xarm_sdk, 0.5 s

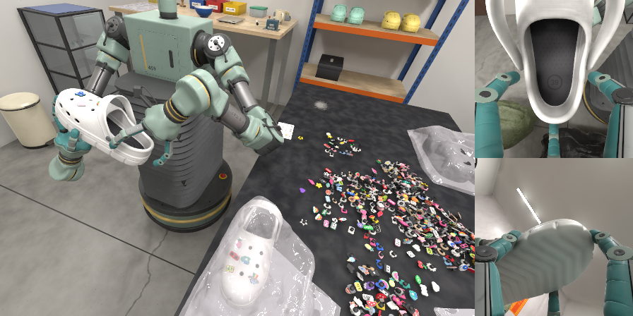R 480 14 239, -17 47 86, 87 -33 35, 117, tips 0 -65 147, 58 34 148, -59 34 148. L 467 178 194, 18 -68 -71, -85 -47 24, 119, tips 0 67 147, 58 -33 147, -58 -34 146. Camera 847 579 583, -73 -24 -64, -36 93 7
right.set_servo_cartesian([480.2, 14.0, 238.5, 22.2, -21.0, -119.2])
right.set_gripper_position(699)
right.move_thumb(0.0, -64.5, 147.4)
right.move_index(57.5, 33.6, 148.1)
right.move_middle(-59.2, 33.7, 147.6)
left.set_servo_cartesian([467.0, 177.5, 193.8, 161.2, -41.4, -48.2])
left.set_gripper_position(710)
left.move_thumb(0.0, 67.4, 146.6)
left.move_index(58.4, -33.3, 146.8)
left.move_middle(-58.3, -33.8, 146.4)

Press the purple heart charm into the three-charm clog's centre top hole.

right.set_servo_cartesian([479.7, 14.3, 239.4, 22.1, -20.9, -119.1])
right.set_gripper_position(610)
right.move_thumb(0.0, -32.9, 145.3)
right.move_index(16.5, 9.6, 144.1)
right.move_middle(-15.4, 8.6, 142.6)
left.set_servo_cartesian([425.8, 282.9, 215.6, 168.3, -36.6, -61.0])
left.set_gripper_position(492)
left.move_thumb(0.0, 53.9, 146.5)
left.move_index(39.4, -22.7, 146.7)
left.move_middle(-37.3, -21.8, 146.3)
